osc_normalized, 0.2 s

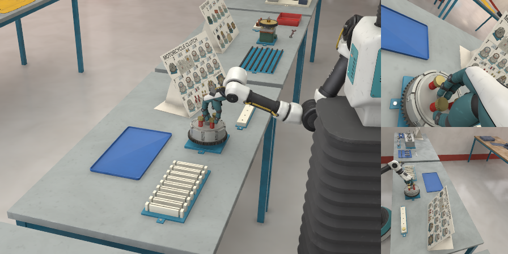R 501 -291 124, -1 0 -100, 73 -69 0, 26, tips 15 25 124, 24 65 125, 7 67 126, -10 42 56, -22 41 51. Base. Camera 482 1543 1054, 5 -88 -47, -100 -6 1

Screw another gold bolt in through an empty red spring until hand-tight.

[-0.002, 0.000, 0.004, -0.001, 0.009, 0.630, 0.45, -0.001, 0.007, 0.000, -0.006, 0.007, 0.000, 0.000, 0.000, 0.000, 0.000, -0.006, 0.013, -0.004, -0.001, 0.021, 0.000, 0.000, 0.000]
